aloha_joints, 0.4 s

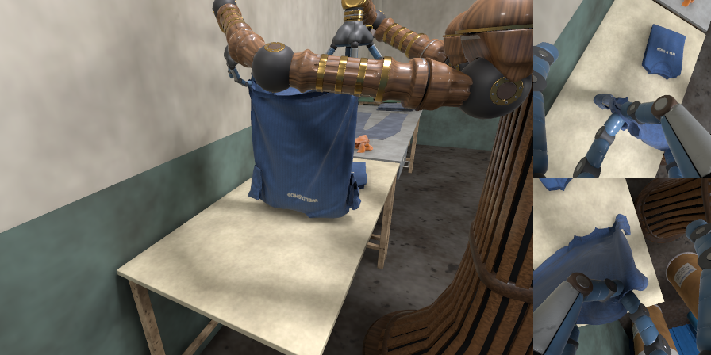R joints 40 111 -60 126 124 -99 -15, 430 -74 1385, 0 1 -100, -34 94 1, 0, tips 0 -11 175, 116 0 177, 1 9 173, -116 0 177. L joints 16 95 -65 65 103 -89 122, 812 -75 1386, 3 -53 -85, -35 -80 49, 0, tips 0 11 175, 116 0 176, 0 -9 173, -115 0 177. Torso joints 423. Base. Camera 219 1002 1492, 42 -82 -39, -90 -43 -6
[0.286, 1.662, -1.131, 1.135, 1.801, -1.549, 2.137, 0.00, 0.000, 0.011, 0.175, 0.116, 0.000, 0.176, 0.000, -0.009, 0.173, -0.115, 0.000, 0.177, 0.704, 1.929, -1.049, 2.200, 2.164, -1.733, -0.268, 0.00, 0.000, -0.011, 0.175, 0.116, 0.000, 0.177, 0.001, 0.009, 0.173, -0.116, 0.000, 0.177, 0.423, 0.000, 0.000, 0.000]

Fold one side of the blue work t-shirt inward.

[0.214, 1.720, -1.101, 1.073, 1.818, -1.496, 2.158, 0.00, 0.000, -0.007, 0.163, 0.116, 0.000, 0.176, 0.000, 0.015, 0.155, -0.116, 0.000, 0.177, 0.808, 1.946, -0.918, 2.137, 2.258, -1.853, -0.352, 0.00, 0.000, 0.007, 0.163, 0.116, 0.000, 0.176, 0.000, -0.015, 0.155, -0.115, 0.000, 0.177, 0.424, 0.000, 0.000, 0.000]
